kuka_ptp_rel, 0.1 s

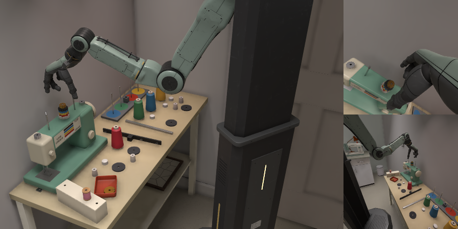R joints -51 22 95 -9 -81 13, 486 484 343, 0 0 -100, 80 59 0, 88, tips 19 -7 149, 27 120 151, 6 79 140, -13 48 80. Torso joints 841. Base. Camera -918 764 1102, 74 -41 -54, -48 -88 0

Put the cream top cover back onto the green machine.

GRIP(115.2)
SET_middle({middle_x -0.2, middle_y 4.2, middle_z 0.1})
